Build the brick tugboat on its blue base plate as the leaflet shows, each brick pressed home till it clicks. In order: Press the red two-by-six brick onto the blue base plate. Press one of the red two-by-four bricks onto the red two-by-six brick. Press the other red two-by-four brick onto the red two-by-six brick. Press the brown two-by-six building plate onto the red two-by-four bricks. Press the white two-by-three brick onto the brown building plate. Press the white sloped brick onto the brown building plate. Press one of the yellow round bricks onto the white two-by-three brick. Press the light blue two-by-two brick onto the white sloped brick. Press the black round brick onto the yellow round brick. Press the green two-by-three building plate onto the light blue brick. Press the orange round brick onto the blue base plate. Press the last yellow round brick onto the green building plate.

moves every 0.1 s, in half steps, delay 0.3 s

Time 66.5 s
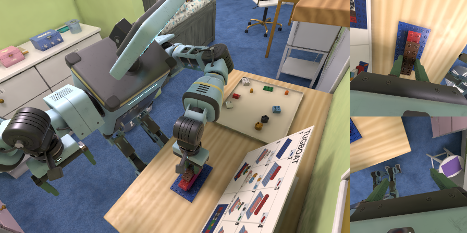C546 R414626321501600500434501425110e342601318 L498665343500600500418500558031e527599413

L500502500500498500500
hold
hold
hold
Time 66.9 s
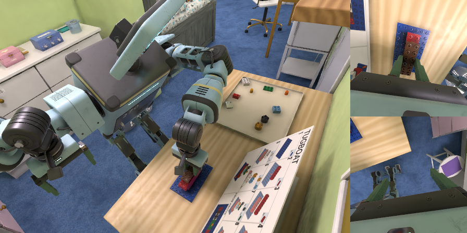C546 R414626321501600500434501425110e342601318 L497665343500600500418500557031e527599413

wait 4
L502504499
L502510499
L500510500
L500508500
L500514500
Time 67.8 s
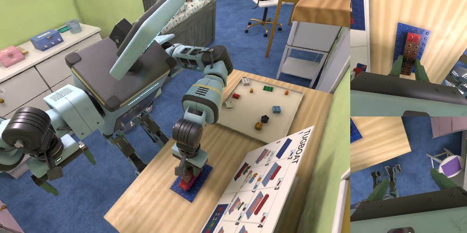C546 R414626321501600500434501425110e342601318 L498667343500600500418500557031e527600413

L500522500
L500530500500500500500
L500538500
L500538500
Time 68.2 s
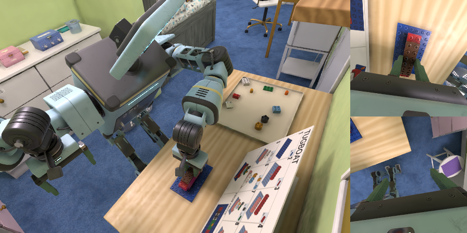C546 R413626321501600500434501425110e342601318 L498667343500600499418501557031e527600413

L500530500
L500516500
L500504500
L500500500
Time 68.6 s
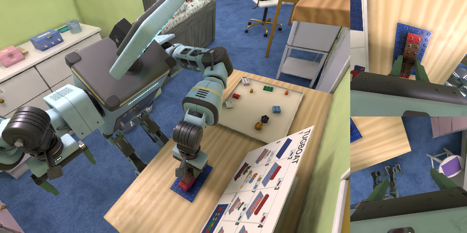C546 R413626322501600500434501425110e342601318 L498669343500600499418501557031e528601413

hold
hold
hold
L499500503500500500516
hold
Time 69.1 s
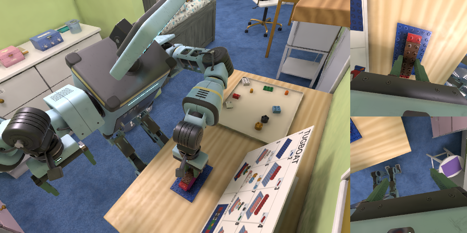C546 R413626321501600500434501425110e342601318 L498668343500600499418501557031e528601413

L500500500
hold
L500490500
L501472502
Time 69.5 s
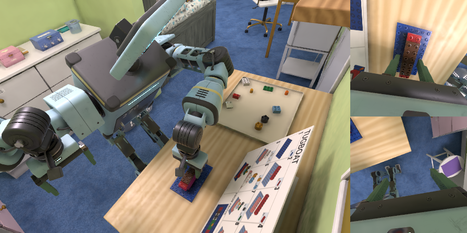C546 R414626321501600500434501425110e342601318 L498668343500600499418501557047e528601413

L513460519
L528462546502496499500
L543474572500492500500
L555488591501490502500e563474585
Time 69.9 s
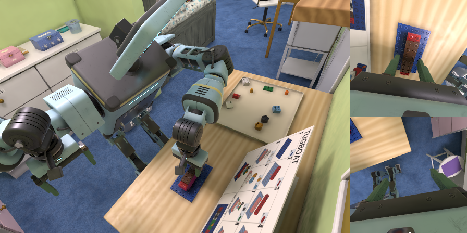C546 R413626321501600500434501425110e342601318 L499663344500600499418501557047e529598415

L561500602501490502500
L561504604502490499500
L561508604502488499500
L561508604502488499500
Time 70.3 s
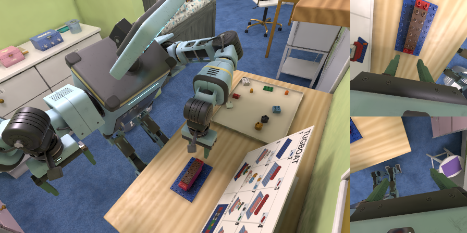C546 R414626321501600500434501425110e342601318 L510660363500600499414501551047e542592432

L561508604501488502500e537502612
L561508604501488502500e527502615
L561510604502488499500
L561510602502488499500
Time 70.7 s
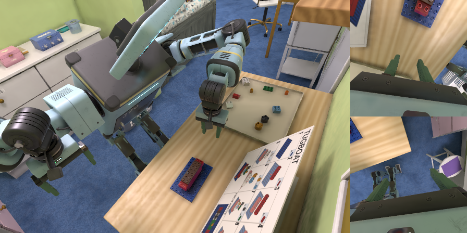C546 R414626321501600500434501425110e342601318 L523662386500600499410500543047e553593456

L561510602502488499500
L561508602502488499500e500542622
L561508602502488499500e490548619
L563510602500488500500e478548614
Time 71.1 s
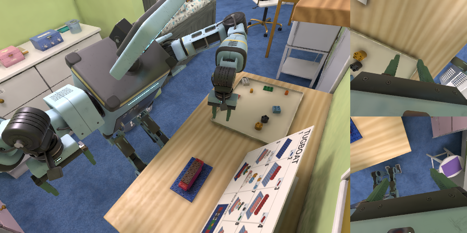C546 R414626321501600500434501425110e342601318 L537664409500600499406500535047e556597483

L563510602500488500500e468540607
L561510602502488499500e462548603
L561508602502490499500
L563510604502488499500
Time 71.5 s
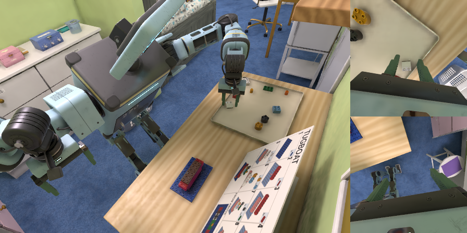C546 R414626321501600500434501425110e342601318 L550666432500600499403500526047e552607509

L563510604502488499500
L563508602502488499500
L561508596500488500500
L557508591499488498500
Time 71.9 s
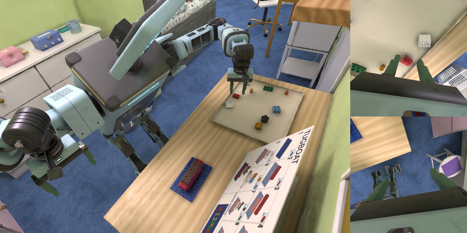C546 R414626321501600500434501425110e342601318 L564668455500600500401500517047e541618528

L549506579501488497500
L538506564502488499500
L527504544502490499500
L519502527502494499500
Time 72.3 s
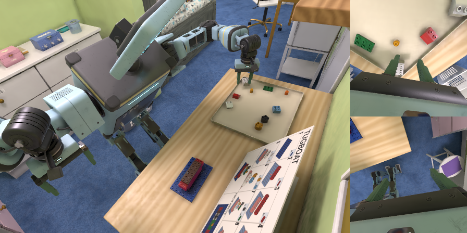C546 R414626321501600500434501425110e342601318 L576669475500600499400500508047e532623538

L511500515500496500500
hold
L500500500
hold
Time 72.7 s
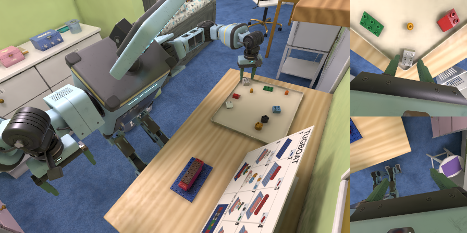C546 R414626321501600500434501425110e342601318 L580670482499600500400499502047e530624539

hold
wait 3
L498510501
L499518503
L499520503500498500500
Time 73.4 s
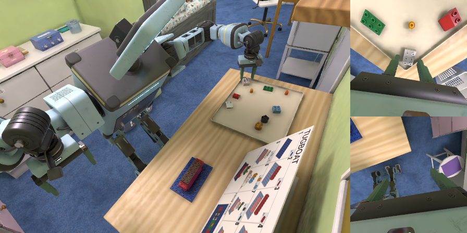C546 R414626321501600500434501425110e342601318 L580670482500600500400500502047e530624540

L499518503
L500516500
L500512500
hold
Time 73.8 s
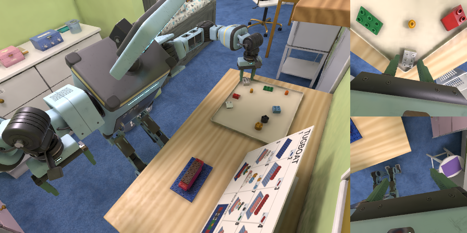C546 R414626321501600500434501425110e342601318 L580674482500600500400500501047e529624540

hold
hold
L500500500500500500460
L500500500500500500460
L500500500500500500460
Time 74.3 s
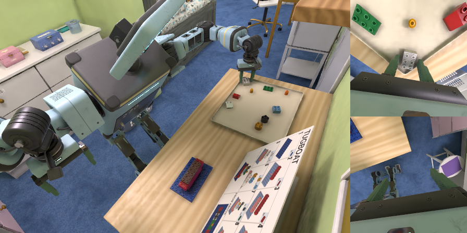C546 R414626321501600500434501425110e342601318 L580676482500600500400500502047e529624540

L500500500500500500469
hold
hold
L500490500
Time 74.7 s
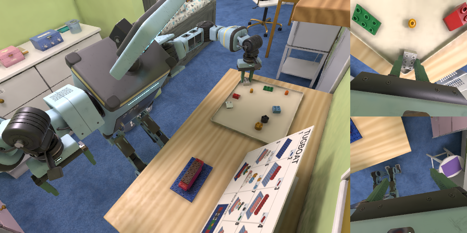C546 R414626321501600500434501425110e342601318 L580676482500600500400500502030e529625540

L500472500
L493456485500502500500
L479450463500504500500
L462460436502508499500
L449476416503510501500
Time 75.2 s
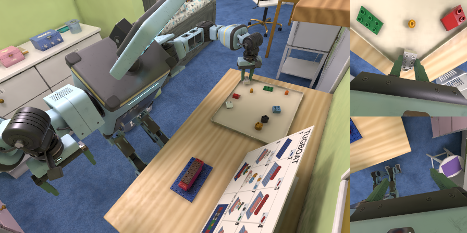C546 R414626321501600500434501425110e342601318 L579670481500600500400500502030e530624540

L441488403501512502500
L440492400498512501500
L440494400498512501500e546472441
L440494400501512502500e549466431
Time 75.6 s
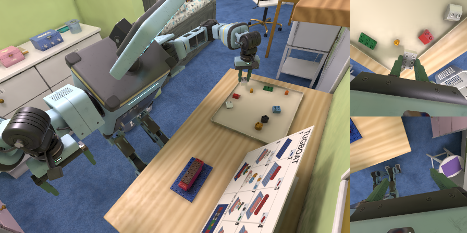C546 R414626321501600500434501425110e342601318 L569664464500600501400500509030e537620533

L441494397500512500500e550464421
L440494400498512501500e546468414
L440492400498512501500e541466407
L440492400499512503500e536466398
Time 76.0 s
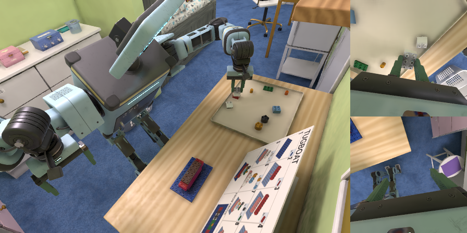C546 R414626321501600500434500425110e342601318 L556663441500600501402500518030e548613517

L442492399501512502500e530468391
L442494399500512500500
L440494400498512501500
L440492400498512501500
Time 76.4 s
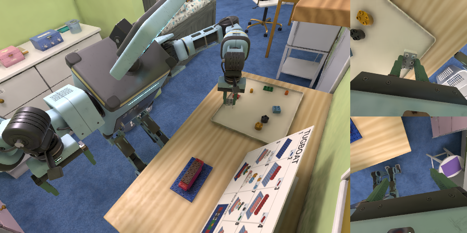C546 R414626321501600500434500425110e342601318 L543661419500600501404500527030e556606494

L442492399500512500500e493476382
L442494399500512500500
L442494399498512501500
L442496399498512501500
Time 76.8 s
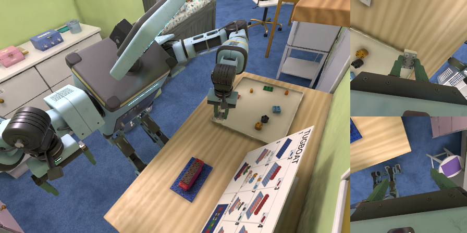C546 R414626321501600500434500425110e342600318 L530659397500600501407500536030e557601468

L442496399498512501500
L442496399499512498500e451492396
L442498401499512498500e445494402
L442500401498512501500e440504406
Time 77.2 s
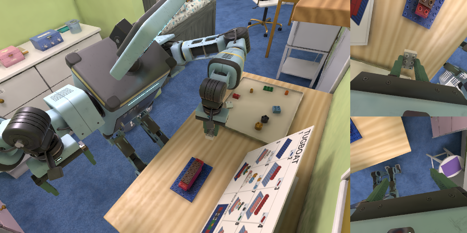C546 R414626321501600500434500425110e342600318 L516658374500600501410499544030e550600443

L447502410498512501500
R500500500 L459504425497512499500
L472508446497510499500
L483512468498508501500
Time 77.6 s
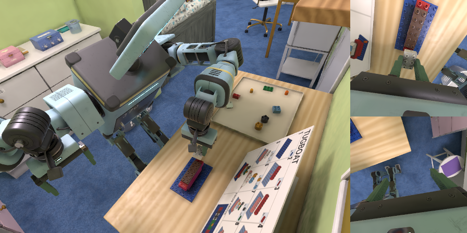C546 R414626321501600500434500425110e342600318 L503658353500600501415499552030e537600422

L493514484
L499512492
L501506497
L501502502
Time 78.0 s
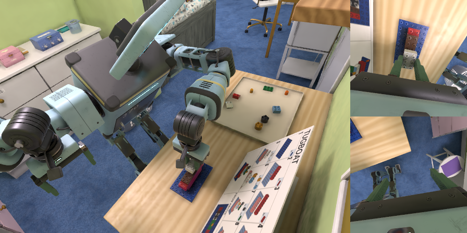C546 R413626321501600500434501425110e342601318 L499661345500600500418500557030e531603414

hold
hold
hold
hold
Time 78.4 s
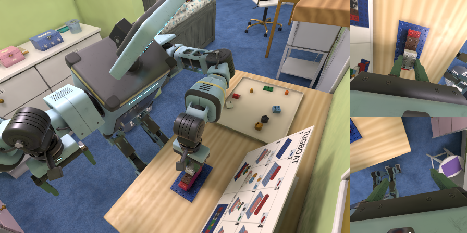C546 R413626321501600500434501425110e342601318 L499661344500600500418500557030e531603414

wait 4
L500504500
L500510500
L501510502
L500508500
L500512500
L500518500
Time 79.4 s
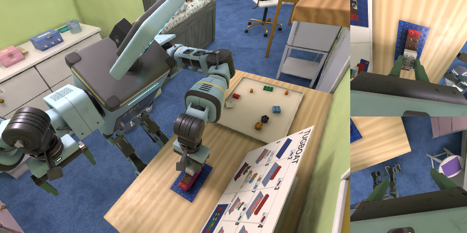C546 R413626321501600500434501425110e342601318 L499663344500600500418500557030e531604414

L500522500
L500526500
L500524500
L500520500
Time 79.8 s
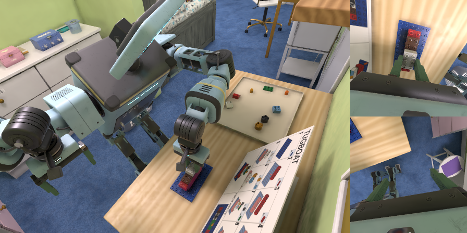C546 R413626321501600500434501425110e342601318 L499663345500600500418500557030e531605414

L500512500
L500502500
hold
L500500500
hold
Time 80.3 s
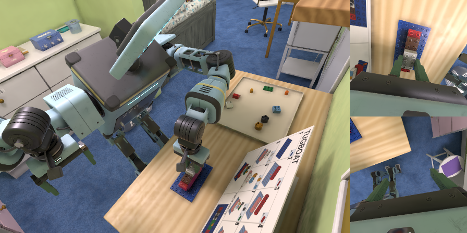C546 R413626321501600500434501425110e342601318 L499664345500600500418500557030e531605414

hold
L500500500502500499517
hold
hold
hold
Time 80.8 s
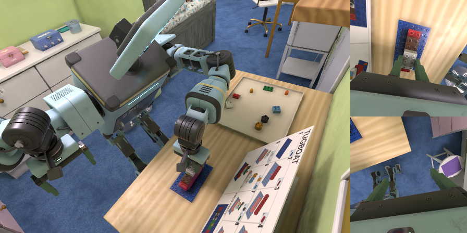C546 R413626321501600500434501425110e342601318 L499664345500600500418500557037e531605414

L501490502
L501472502
L509460516500498500500
L523460545500494500500
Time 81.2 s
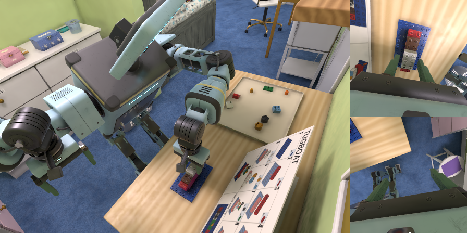C546 R413626321501600500434501425110e342601318 L499663345500600501418500557047e531604414

L539472574500488500500
L551488593500484500500e564480586
L555502604501482502500e565490597
L556510606501482502500e561500602
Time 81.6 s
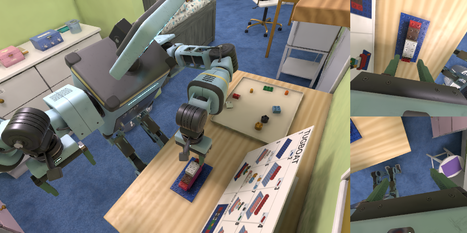C546 R413626321501600500434501425110e342601318 L504656354500600500415500553047e537599423

L556516606502482499500e551500603
L556518606502482499500
L556520606501480502500
L557524605503480501500
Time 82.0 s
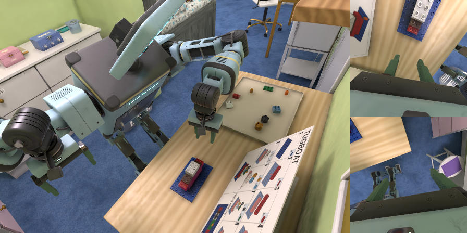C546 R414626321501600500434501425110e342601318 L516657376500600500409500541047e551598445

L557524605502482499500
L555522604502482499500e509518619
L555522604500480500500e497518621
L556522602500482500500
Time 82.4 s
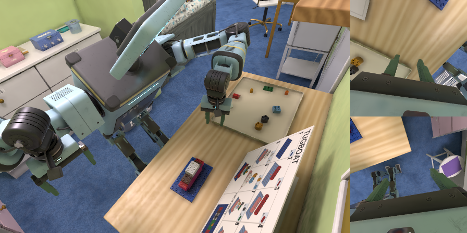C546 R414626321501600500434501425110e342601318 L529662400500600500404500528047e558603471

L553522598502482499500
L549522591502482499500
L541518579500482500500
L533514563500480500500
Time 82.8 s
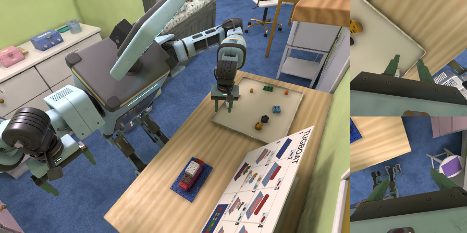C546 R414626321501600500434501425110e342601318 L541667422500600500401500514047e556608498

L525510544502484499500
L516506529502488499500
L509502516
L504500505500498500500
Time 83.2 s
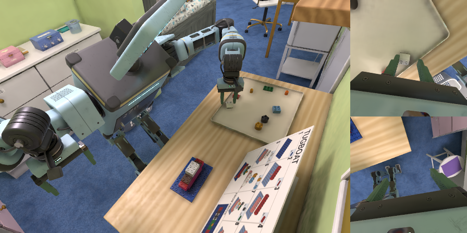C546 R413626321501600500434501425110e342601318 L548670437500600500400500500047e550614514

hold
hold
L500500500
hold
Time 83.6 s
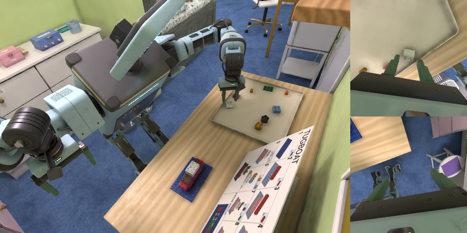C546 R413626321501600500434501425110e342601318 L549670439500600500400500497047e549615516

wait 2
L501510497e500494500
L503518497
L501520497
L499518498
L500514500
L500510500
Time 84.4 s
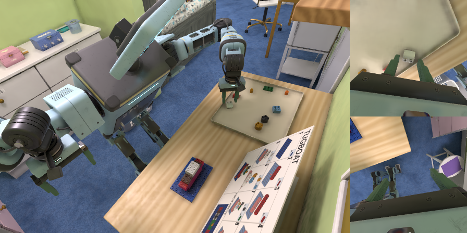C546 R413626321501600500434501425110e342601318 L550673438500600500400500497047e550615515

L500506500500498500500
hold
hold
hold
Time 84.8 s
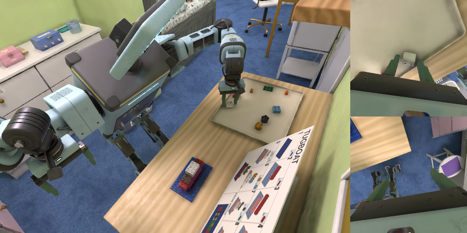C546 R413626321501600500434501425110e342601318 L550675438500600500400500497047e550615515

L500500500500500500460
L500500500500500500460
L500500500500500500460
L500500500500500500469
hold
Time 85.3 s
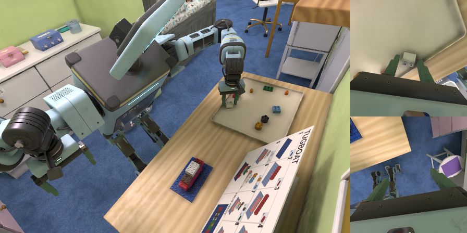C546 R413626321501600500434501425110e342601318 L550676438500600500400500496038e550615515

hold
L500490500
L500472500
L494456487500502500500
L481448466500506500500
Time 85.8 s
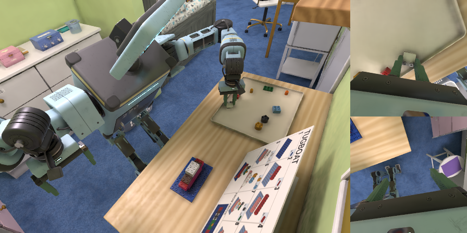C546 R413626321501600500434501425110e342601318 L550675438500600500400500496030e550615515

L466452440502510499500
L454466418500514500500e530458410
L448478405501516502500
L448482404501516502500
